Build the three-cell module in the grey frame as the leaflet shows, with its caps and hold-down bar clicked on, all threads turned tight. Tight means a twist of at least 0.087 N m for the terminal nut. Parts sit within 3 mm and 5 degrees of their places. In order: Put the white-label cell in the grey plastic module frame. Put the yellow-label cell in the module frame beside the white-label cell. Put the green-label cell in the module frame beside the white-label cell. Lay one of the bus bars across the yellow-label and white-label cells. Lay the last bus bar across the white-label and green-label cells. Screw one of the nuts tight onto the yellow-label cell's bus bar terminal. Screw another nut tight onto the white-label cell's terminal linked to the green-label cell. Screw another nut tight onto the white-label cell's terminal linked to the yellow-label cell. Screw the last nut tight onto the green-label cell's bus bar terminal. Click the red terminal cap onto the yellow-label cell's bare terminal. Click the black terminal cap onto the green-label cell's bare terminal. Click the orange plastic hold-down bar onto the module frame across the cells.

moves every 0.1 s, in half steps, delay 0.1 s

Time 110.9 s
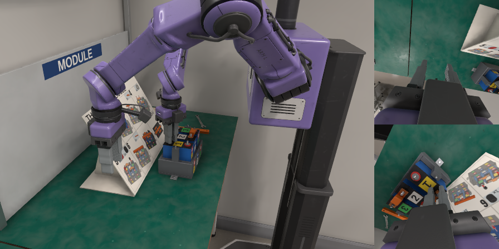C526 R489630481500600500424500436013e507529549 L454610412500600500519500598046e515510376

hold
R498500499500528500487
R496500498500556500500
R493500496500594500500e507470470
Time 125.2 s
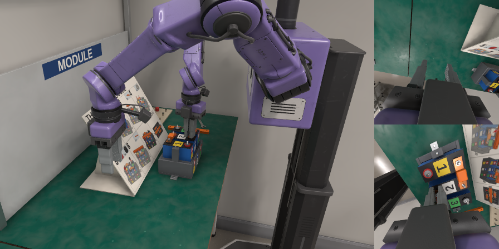C526 R505629490500600500415500552009e518508539 L454610412500600500519500598046e515509376

R495502509500604500500e525476457
R497502505500560500500e514486473
hold
hold
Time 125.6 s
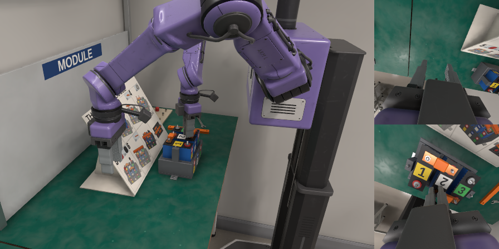C526 R504629491500600500463500593009e522503532 L455610412500600500519500598046e515509376

hold
hold
R501500498500472500510
R503500495500442500504
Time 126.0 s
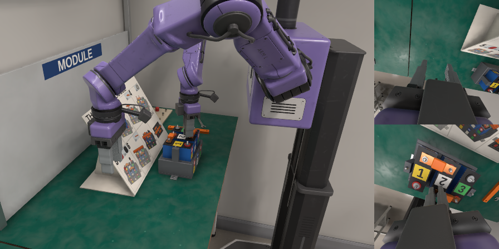C526 R504629491500600500467500594009e522503532 L455610412500600500519500598046e515509376

R505500494500404500500e477524540
R507500495500376500500e472532553
R510500494500360500500e469540560
R510500494499352502500e470544561
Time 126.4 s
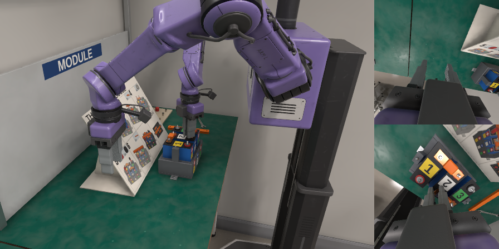C526 R505629490500600500431500572013e519506537 L454610412500600500519500598046e515509376

R512498495499350502500e471546559
R513498498499350502500e475546557
R512498502500350500500e478546554
R511500506500358500500e483546550
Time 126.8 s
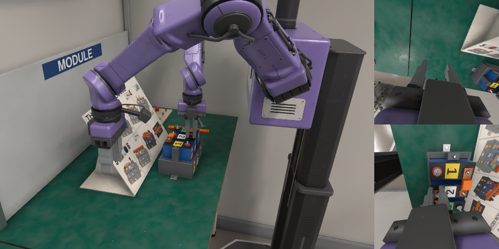C526 R507629489500600500400500497013e514513546 L454610412500600500519500598046e515509376

R506500505502396501500e489534535
R504500502
hold
R500500500500494500500
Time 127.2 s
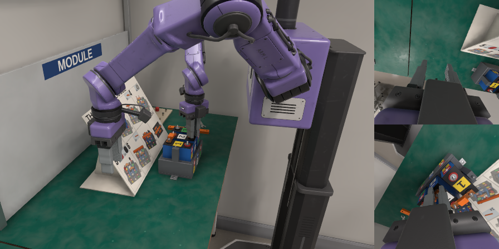C526 R508629490500600500422500438013e512519553 L454610412500600500519500598046e515509376

hold
hold
hold
R498500499500528500494
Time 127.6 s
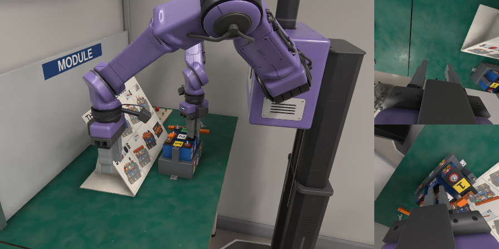C526 R508629490500600500423500436013e512519553 L454610412500600500519500598046e515509376

R496500498500558500500
R493500496500594500500e510470467
R490500497500622500500e515464458
R488500498500638500500e519458451
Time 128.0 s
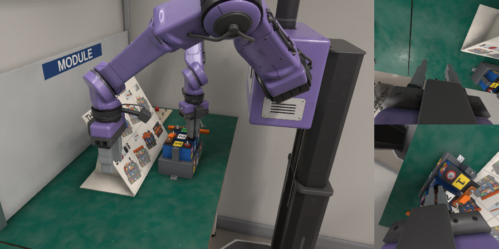C526 R508629490500600500410500457009e513517551 L454610412500600500519500598046e515509376

R488500501500646500500e522456444
R489500503500650500500e526454441
R490500506500650500500e530456439
R491500509500650500500e532458438
